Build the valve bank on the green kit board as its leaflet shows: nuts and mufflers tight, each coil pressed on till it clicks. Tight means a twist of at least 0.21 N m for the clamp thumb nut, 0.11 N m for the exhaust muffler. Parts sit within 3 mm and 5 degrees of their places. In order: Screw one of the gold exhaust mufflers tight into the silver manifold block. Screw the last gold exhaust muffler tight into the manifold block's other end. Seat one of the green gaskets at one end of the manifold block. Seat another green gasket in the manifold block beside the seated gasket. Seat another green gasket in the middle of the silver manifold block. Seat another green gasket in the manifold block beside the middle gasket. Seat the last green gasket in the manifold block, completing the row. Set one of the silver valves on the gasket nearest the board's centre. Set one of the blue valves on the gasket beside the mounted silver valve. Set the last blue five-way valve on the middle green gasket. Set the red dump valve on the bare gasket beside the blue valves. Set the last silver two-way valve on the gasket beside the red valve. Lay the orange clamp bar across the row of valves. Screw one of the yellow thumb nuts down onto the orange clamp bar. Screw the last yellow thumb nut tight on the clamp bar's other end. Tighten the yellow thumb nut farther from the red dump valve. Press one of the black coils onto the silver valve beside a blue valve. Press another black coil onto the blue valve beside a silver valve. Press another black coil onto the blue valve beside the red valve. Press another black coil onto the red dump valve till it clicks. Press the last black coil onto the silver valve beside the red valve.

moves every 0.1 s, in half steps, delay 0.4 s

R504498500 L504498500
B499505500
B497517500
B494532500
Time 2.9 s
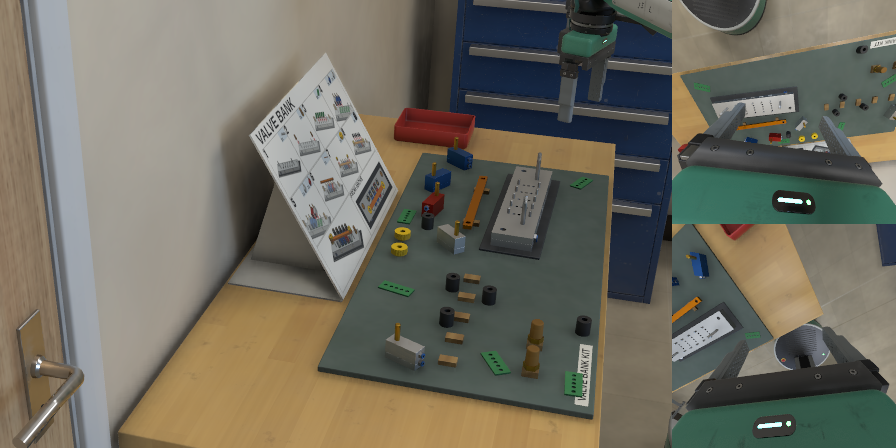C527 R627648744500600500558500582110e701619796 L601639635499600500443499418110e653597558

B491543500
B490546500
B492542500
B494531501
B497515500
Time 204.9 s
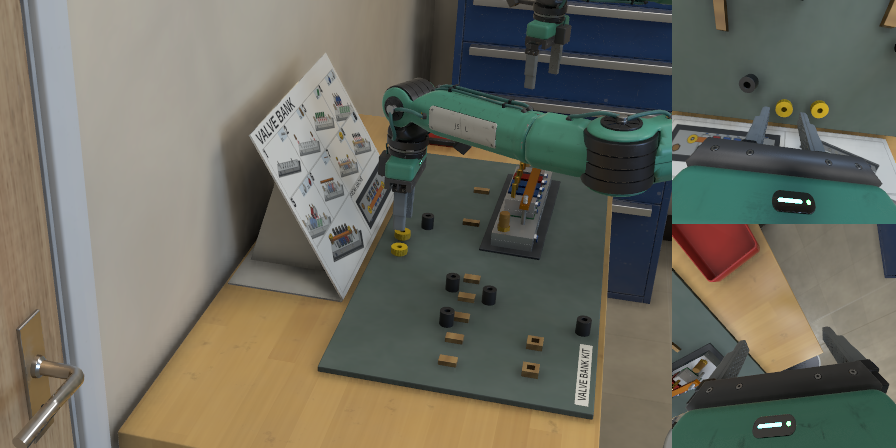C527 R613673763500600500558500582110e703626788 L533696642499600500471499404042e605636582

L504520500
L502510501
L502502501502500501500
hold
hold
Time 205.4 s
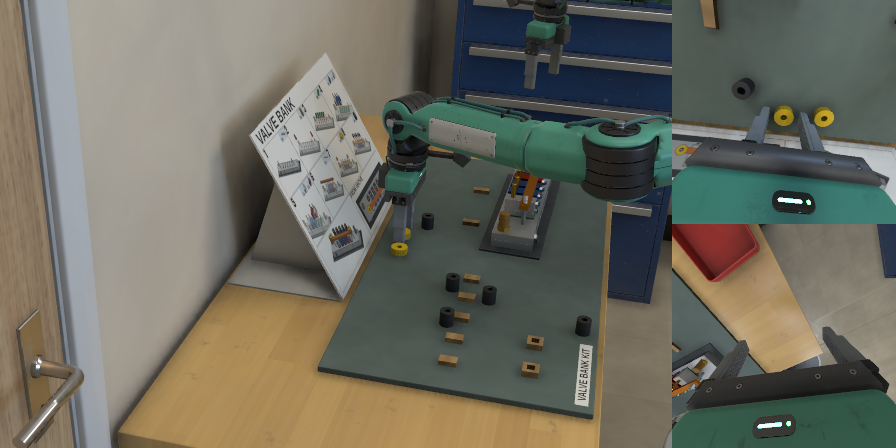C527 R613673763500600500558500582110e703626788 L533703642499600499471499404042e605638582

hold
L503496499500500500460
L503496499500500500460
L503498499500500500460
hold
L503496502
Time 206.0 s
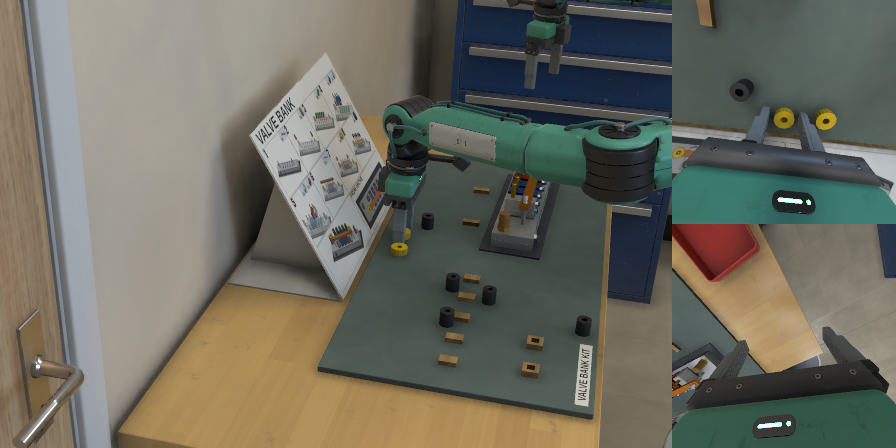C527 R613673763500600500558500582110e703626788 L533704642499600500471500404042e605639582

L503488502
L502478501
L503464499e497484505
L503456499e497478505
L503468499e495486509
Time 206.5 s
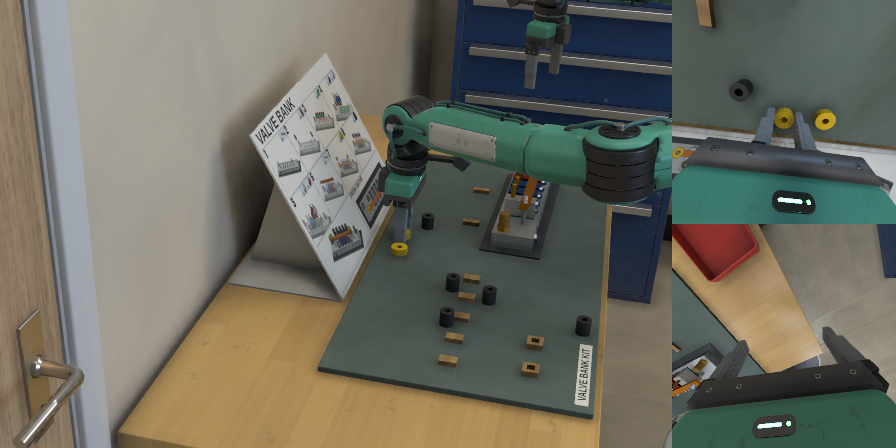C527 R613673763500600500558500582110e703626788 L533704642499600500471500404027e605639582

Le498500508
hold
hold
L520488502500488500500
L540478502500474500500
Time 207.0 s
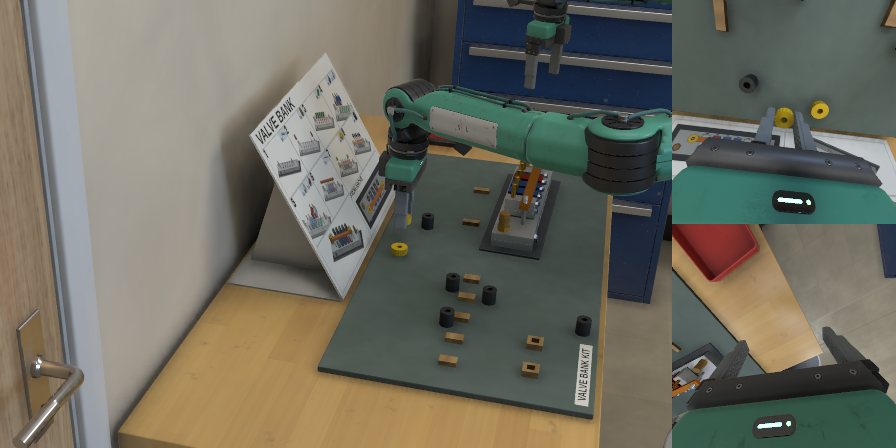C527 R613673763500600500558500582110e703626788 L533696642499600500471500404027e605635582

L570466502500452500500
L597458504500432500500
L612452505501422498500
L614452504501418498500e523486451
L614454504499416497500e521486459
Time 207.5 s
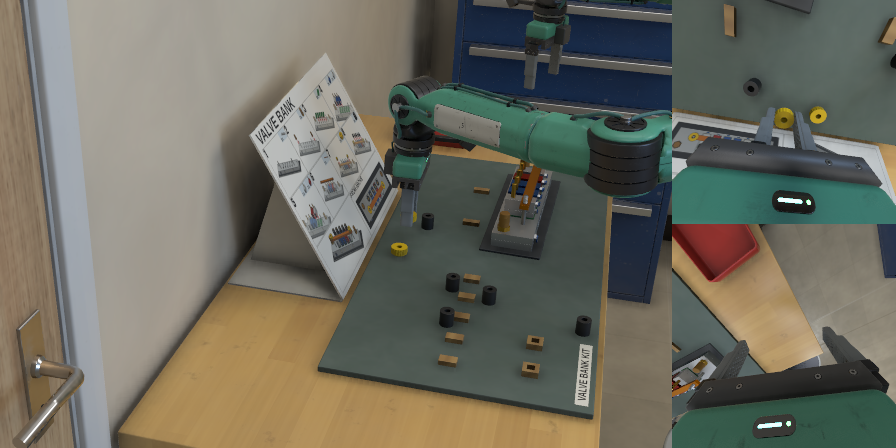C527 R613673764500600500558500582110e703626788 L537695642499600500480500402027e606635579

L614454504499418497500e518484464
L613458503501420498500
L605466504501426498500
L573492504501452498500
L537516503499478497500
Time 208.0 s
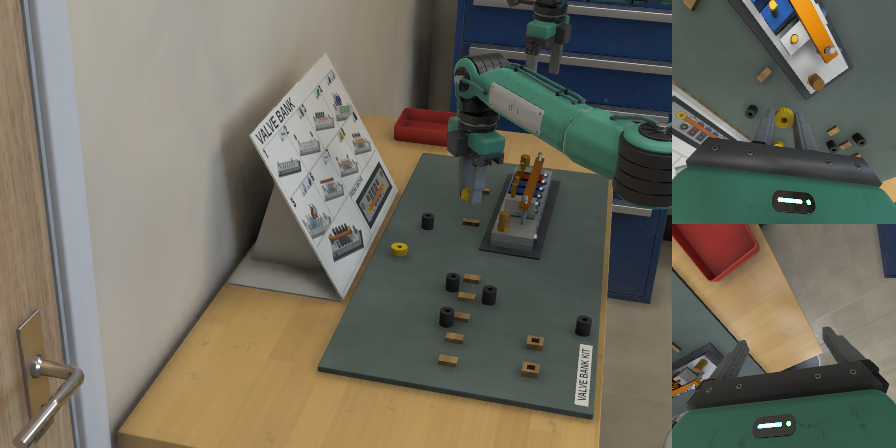C527 R613672763500600500558500582110e703626788 L564683644498600500547501412027e612632564

L513520501
L503508502
hold
hold
hold
